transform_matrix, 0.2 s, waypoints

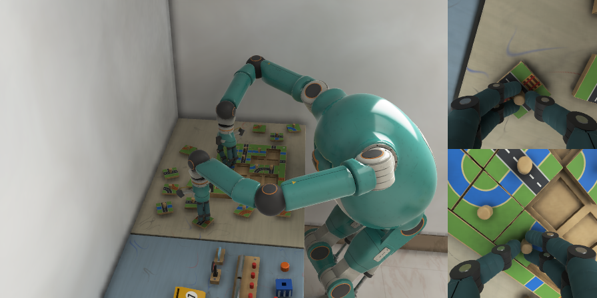R 434 -276 32, 1 4 -100, -44 90 3, 3, tips 0 -10 146, 12 12 147, -12 9 147. L 581 3 25, 0 0 -100, 0 -100 0, 3, tips 0 11 145, 12 -10 146, -12 -10 146. Base. Camera 755 1311 1199, -16 -81 -56, -98 21 -2
right matrix: -0.896 -0.445 0.012 0.434 -0.444 0.895 0.038 -0.276 -0.027 0.029 -0.999 0.032; gripper: 0.003; thumb: 0.000 -0.010 0.146; index: 0.012 0.012 0.147; middle: -0.012 0.009 0.147
left matrix: 1.000 0.003 0.000 0.581 0.003 -1.000 0.004 0.003 0.000 -0.004 -1.000 0.025; gripper: 0.003; thumb: 0.000 0.011 0.145; index: 0.012 -0.010 0.146; middle: -0.012 -0.010 0.146
base: 0.000 0.000 0.000

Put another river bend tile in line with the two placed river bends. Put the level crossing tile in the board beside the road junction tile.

right matrix: -0.896 -0.445 0.011 0.434 -0.444 0.895 0.038 -0.276 -0.027 0.029 -0.999 0.035; gripper: 0.008; thumb: 0.000 -0.013 0.146; index: 0.012 0.015 0.147; middle: -0.012 0.012 0.147
left matrix: 1.000 0.003 0.000 0.580 0.003 -1.000 0.004 0.003 0.000 -0.004 -1.000 0.037; gripper: 0.001; thumb: 0.000 0.009 0.145; index: 0.012 -0.008 0.146; middle: -0.012 -0.009 0.146
